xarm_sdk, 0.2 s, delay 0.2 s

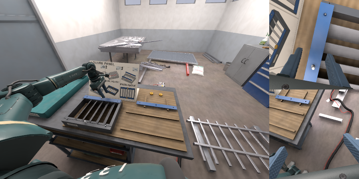R 348 -391 289, 53 48 -70, 64 -77 -5, 110. L 517 396 113, 5 -28 -96, -99 -15 0, 46. Base. Camera 111 28 539, 75 26 -61, 32 -95 0
right.set_servo_cartesian([347.9, -391.2, 288.5, -176.3, -45.3, 37.0])
right.set_gripper_position(850)
left.set_servo_cartesian([516.6, 395.6, 113.0, -179.8, -16.7, -81.6])
left.set_gripper_position(356)
base.move(0.0, 0.0, 0.0)

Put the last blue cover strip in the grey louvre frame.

right.set_servo_cartesian([348.0, -391.2, 288.6, -176.3, -45.3, 37.0])
left.set_servo_cartesian([543.7, 296.8, 107.7, -179.9, -16.8, -81.6])
